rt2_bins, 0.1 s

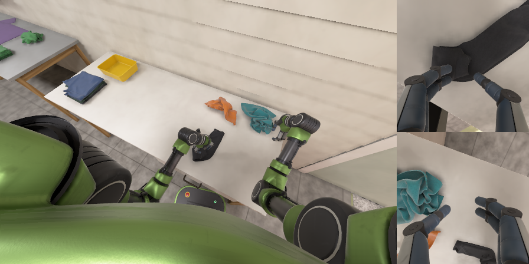R 561 -349 946, 0 0 -100, -99 -15 0, 45, tips 0 -32 145, 12 31 147, -12 31 147. L 400 51 868, 3 -5 -100, 46 -89 6, 41, tips 0 29 146, 12 -28 146, -12 -28 147. Base. Camera 97 14 1645, 47 11 -88, 22 -97 0

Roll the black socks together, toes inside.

0 128 128 128 128 128 128 164 128 128 128 128 128 128 128 128 128 126 132 130 125 126 128 172 128 128 128 128 128 128 128 128 128 128 128 128
